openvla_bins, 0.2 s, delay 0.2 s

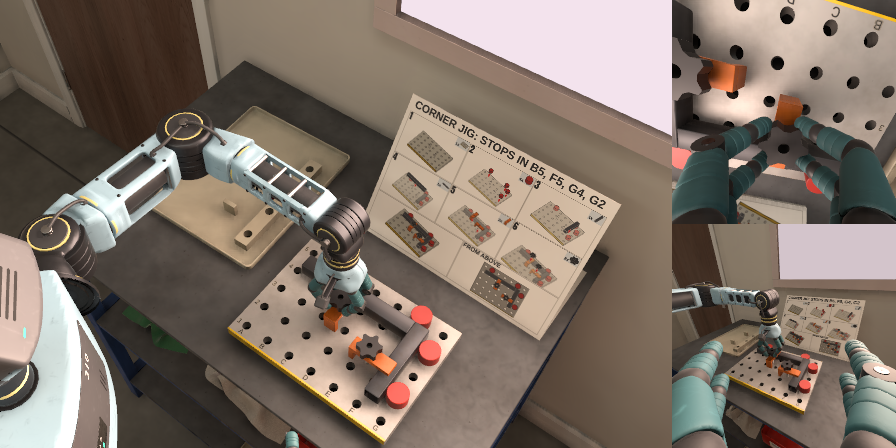R 9 288 868, 16 -70 69, 99 15 -8, 112, tips 19 -66 131, 19 66 131, -19 66 131, -19 -66 131. L 8 133 1263, 0 59 81, -91 -33 23, 20, tips 19 17 130, 19 -19 130, -19 -18 130, -19 18 130. Base. Camera 1192, 0 -59 -81

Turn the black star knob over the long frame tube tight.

128 128 128 128 128 128 255 128 128 128 128 128 128 128 128 128 128 128 128 128 129 127 128 127 127 19 129 143 134 127 104 140 127 105 140 127 151 139 128 128 128
